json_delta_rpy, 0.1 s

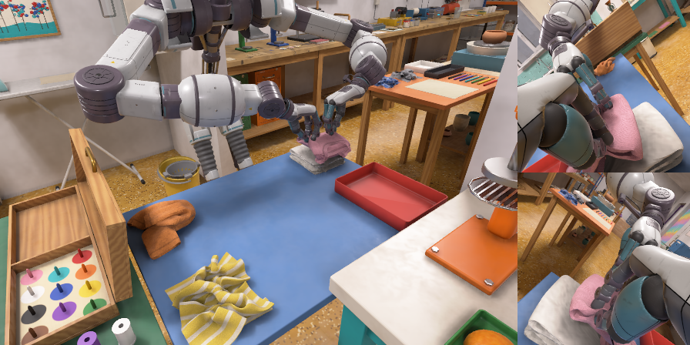R 538 68 110, 5 30 -95, -6 95 30, 0, tips 24 53 151, 35 69 154, 6 67 153. L 540 176 113, 8 -29 -95, -3 95 -30, 0, tips 13 -55 150, 28 -63 153, 6 -70 156. Base. Camera 1302 -621 585, -73 46 -51, 55 83 -5

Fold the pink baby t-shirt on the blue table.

{"right": {"position": {"x": -4.0, "y": -0.8, "z": -3.7}, "rotation": {"roll": 0.0, "pitch": 0.8, "yaw": 0.0}}, "left": {"position": {"x": -3.8, "y": 0.2, "z": -4.3}, "rotation": {"roll": 0.0, "pitch": 0.2, "yaw": 0.1}}}
